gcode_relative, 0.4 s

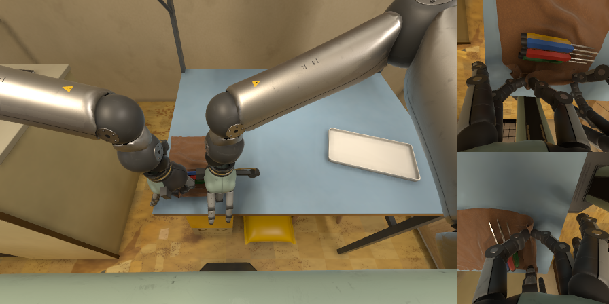R 372 30 23, 1 10 -99, -99 -12 -2, 0, tips 0 -13 144, 23 78 145, 0 3 146, -23 78 145. L 372 127 37, 12 -13 -98, 11 -98 14, 0, tips 0 0 143, 23 -84 143, 0 -16 145, -23 -86 142. Base. Camera 127 0 576, 57 -1 -82, -1 -100 0

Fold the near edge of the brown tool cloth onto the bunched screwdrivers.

T1 G91 G1 X6.7 Y0.3 Z12.8 A0.0 B0.0 C0.0 S0.2
T1 M100 (thumb) 0.0 -8.0 5.0
T1 M100 (index) 0.0 0.1 0.6
T1 M100 (middle) 0.0 10.5 9.0
T1 M100 (ring) 0.0 1.2 -0.1
T2 G91 G1 X2.2 Y0.0 Z4.2 A0.2 B0.3 C0.0 S0.0
